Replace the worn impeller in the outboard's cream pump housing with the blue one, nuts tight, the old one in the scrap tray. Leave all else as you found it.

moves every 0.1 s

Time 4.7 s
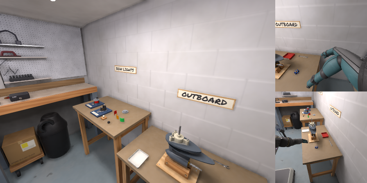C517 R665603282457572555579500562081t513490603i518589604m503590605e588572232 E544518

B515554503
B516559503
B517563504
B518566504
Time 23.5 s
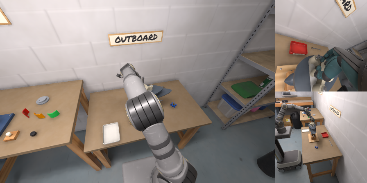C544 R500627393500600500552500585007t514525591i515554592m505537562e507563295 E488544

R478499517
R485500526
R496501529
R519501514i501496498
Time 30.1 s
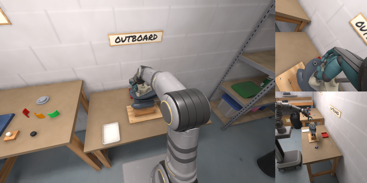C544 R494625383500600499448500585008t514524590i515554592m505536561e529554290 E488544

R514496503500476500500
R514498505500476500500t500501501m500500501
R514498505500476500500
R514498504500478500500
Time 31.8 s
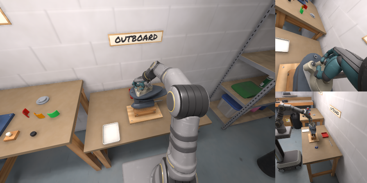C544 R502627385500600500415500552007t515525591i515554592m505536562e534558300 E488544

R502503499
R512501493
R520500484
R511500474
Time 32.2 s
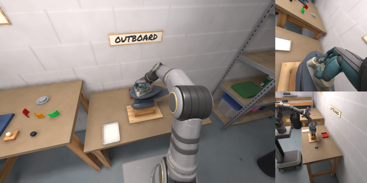C544 R506628382500600500415500552007t515525591i515554592m505536562e535557298 E488544

R495500470
R478500483
R468501496i501496498
R475501510i501493497
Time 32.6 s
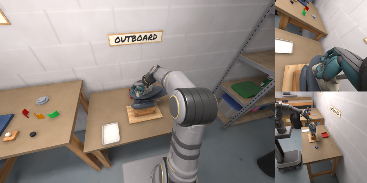C544 R500627378500600500415500553008t515525591i515555592m505537562e534555293 E488544

R503500526i500497499
R523501518
R530501503t495501499
R521501487t491499500
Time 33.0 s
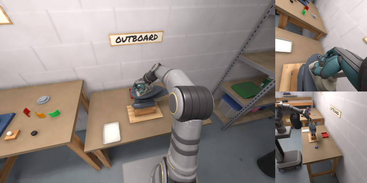C544 R506627382500600500415500553006t520527590i515553591m505537562e535556298 E488544

R503501479t490497500
R479500484t496499500
R468501495t499500500
R479501511i501493498
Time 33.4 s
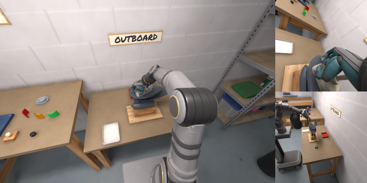C544 R500627378500600500415500553008t514525590i515554592m505537562e535555293 E488544

R504500527i500498499
R523500518
R530500503
R521501487t489500500
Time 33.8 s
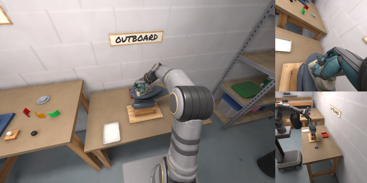C544 R506627382500600500415500553007t519525591i515553591m505537562e535556297 E488544

R501501477t490500500
R478500483t497500500
R469500496i501497499
R485500516t501500500i501494499
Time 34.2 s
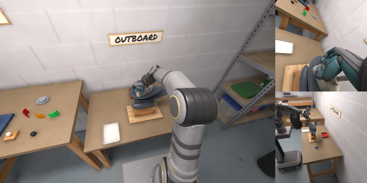C544 R500627378500600500415500553007t514525591i515554591m505537562e535555293 E488544

R505500528i500499500
R522500518
R529500503
R515501484t494505498
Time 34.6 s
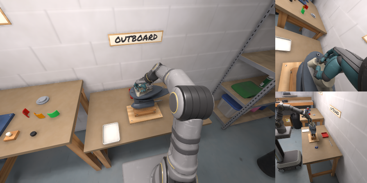C544 R506628382500600500415500552008t515525591i515554592m505537562e535557297 E488544

R496499472t498501499
R478499482t500500499
R470501497t501500500
R486500518i501494498
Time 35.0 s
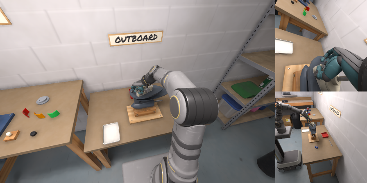C544 R500627378500600500415500552008t514525590i514555592m505537562e535555293 E488544

R506500529i500498500
R523500518
R529500503t495503499
R514501484t494505499
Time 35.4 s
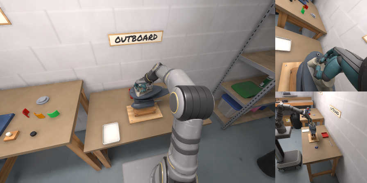C544 R506628382499600500415500552008t515525591i515553592m505537562e536557297 E488544

R495499472t498501500
R478499482i500500499
R470501496i501496498
R486501517t501500500i501494498
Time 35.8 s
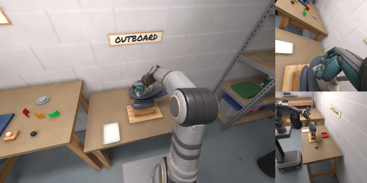C544 R500627378500600500415500552008t514525591i515554592m505537562e535555293 E488544

R506500528i500498500
R523500518
R530500505t495503499i500501500
R522501497t494505498
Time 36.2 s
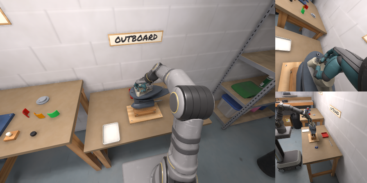C544 R506628382500600500415500552008t515525591i515554592m505537562e536557297 E488544

Rt498501499
R504499497
hold
hold
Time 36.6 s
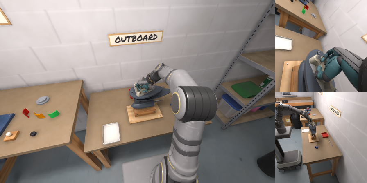C544 R508627381500600500415500552008t514525590i515554591m505537562e536556296 E488544

R493499487
R484499477500500499500
R474499484
R466500496i501498499
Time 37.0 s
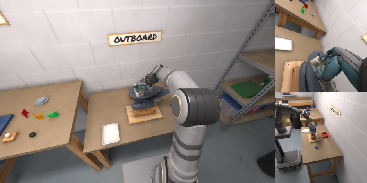C544 R503627377500600499415500553010t514525590i514558593m505537562e534555291 E488544

R474500510i501495498
R503499526e498510523
R524500518i500499500e502506513
R531500503t495502500
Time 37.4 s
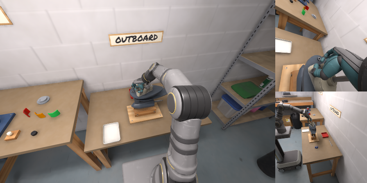C544 R503627383501600500415501552009t523523591i515553591m505537562e535557299 E488544

R521501487
R497501475t495501499
R478499483t499500500
R469500496
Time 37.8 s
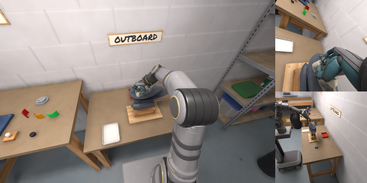C544 R502627377500600500415500553009t514525590i514556592m505537562e534554292 E488544

R485499516i501493497
R505500529i500498499
R522500518
R528500502t496504499i500501501
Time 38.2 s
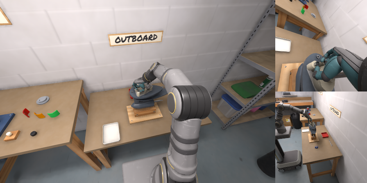C544 R505627383500600500415500552009t515524591i515553591m505537562e535557297 E488544

R514501482t496505498
R496499472t499502499
R479499483
R471500497i501493497
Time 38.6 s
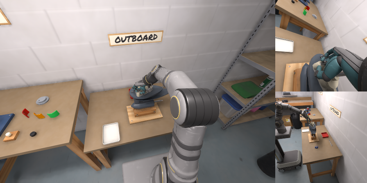C544 R502627377500600500415500553008t514526590i514556593m505537562e535554292 E488544

R487499518
R505500529t500499500i500498499
R523501518
R528500503
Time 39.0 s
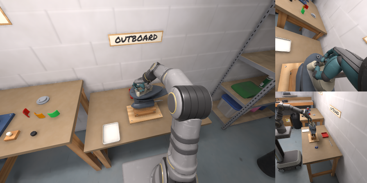C544 R504627383501600500415501552009t516523591i515553591m505537562e534557298 E488544

R514501483t496504499i500500501
R495499472t499501500
R478499482
R470501497t501500500i501495498
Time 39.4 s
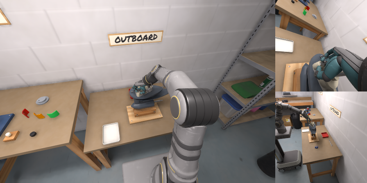C544 R502627377500600500415500553009t514525591i514556593m505537562e535554292 E488544

R487500518500500500500i501494497
R506500529i500499499
R523500518
R529499502t495504499
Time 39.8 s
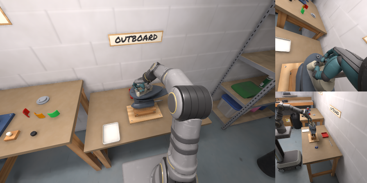C544 R504627383500600500415500553009t517523591i515554591m505537562e534557298 E488544

R514501483
R495499472
R478499483
R471500497i501494498
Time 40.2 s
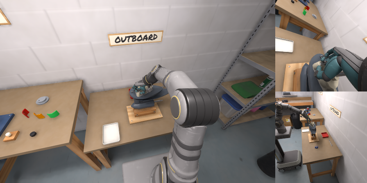C544 R502627377500600500415500553008t514525591i514556592m505537562e535554292 E488544

R487499518i501494498
R506500529i500498500
R522501518
R528500502i500501500
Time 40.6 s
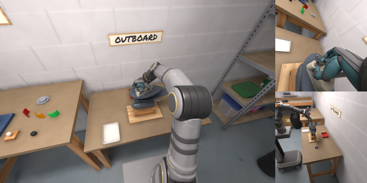C544 R504627383500600500415500553009t515524591i515553592m505537562e535557298 E488544

R513501482
R495499471
R479499483
R473501498i501493498
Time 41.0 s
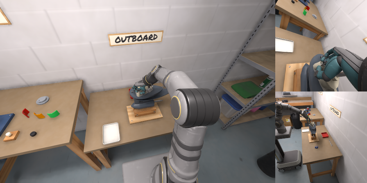C544 R502627377500600500415500553008t514525591i514556592m505537562e535554292 E488544

R487499520
R505500529i500499500
R522500518
R530500505
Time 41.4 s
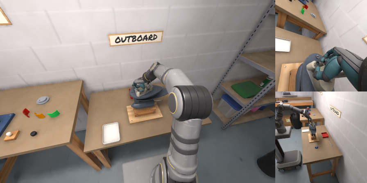C544 R505627383500600500415500553008t515524591i515554592m505537562e535557297 E488544

R522501495
hold
hold
R501500500
hold
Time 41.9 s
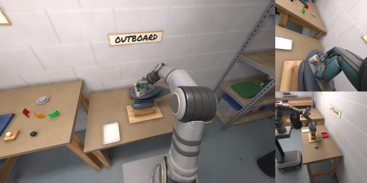C544 R508627381500600500415500553007t514525590i515554592m505537562e536556296 E488544

R499500498
R492500487
R484500478
R475500485
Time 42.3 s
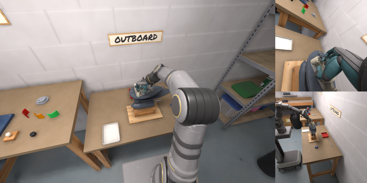C544 R506627378500600501416500554009t514525590i514558593m505537562e535555292 E488544

R468500497
R483500514i501493497
R505500528i500498499
R523501518i500499500
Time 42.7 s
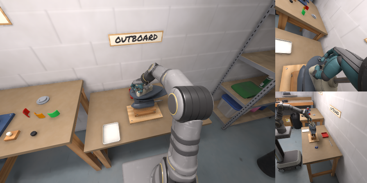C544 R501627382501600500415501553012t519521592i515554591m505537562e534556297 E488544

R529500504
R512500492
R494498489
R487499493
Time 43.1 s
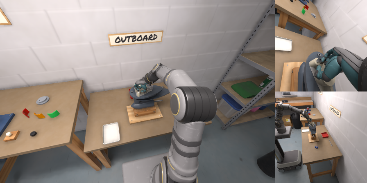C544 R504627380500600500415500553007t514525591i515554592m505537562e536556296 E488544

R491500497
hold
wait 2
Rt501504500i501495500
hold
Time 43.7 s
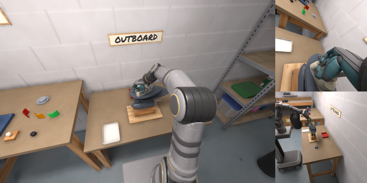C544 R503627380500600500415500553006t514526591i515553592m505537562e535555295 E488544

Ri500495500
Rt500498500i500499500
Rt500499499i500497498m500500499
Rt500502498i501495497m500500497
